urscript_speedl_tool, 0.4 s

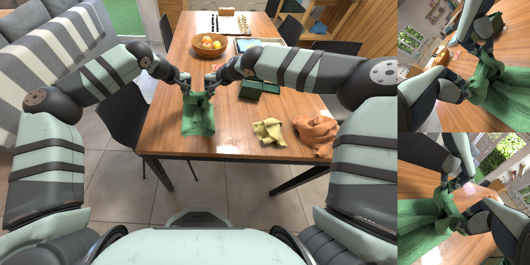R 41 409 489, -11 99 5, -49 -9 87, 0, tips 12 30 105, 17 43 106, 2 44 106, -11 37 102. L -49 410 497, 11 99 4, -46 9 -88, 2, tips 13 -29 105, 19 -43 106, 4 -43 106, -11 -39 103. Base. Head 0 55. Camera 1271, 0 82 57, 100 0 0

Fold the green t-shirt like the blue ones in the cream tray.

speedl(in_tool([0.004, -0.004, -0.004, 0.00, 0.00, 0.00]), a=5) # right
rq_move(255) # right
set_thumb([0.000, 0.000, 0.000]) # right
set_index([0.000, 0.000, 0.000]) # right
set_middle([0.000, 0.000, 0.000]) # right
set_ring([0.000, 0.000, 0.000]) # right
speedl(in_tool([0.002, 0.005, -0.005, 0.00, 0.00, 0.00]), a=5) # left
rq_move(255) # left
set_thumb([0.000, 0.000, 0.000]) # left
set_index([0.000, 0.000, 0.000]) # left
set_middle([0.000, 0.000, 0.000]) # left
set_ring([0.000, 0.000, 0.000]) # left
set_base([0.000, 0.000, 0.000])
set_head([0.00, 0.00])
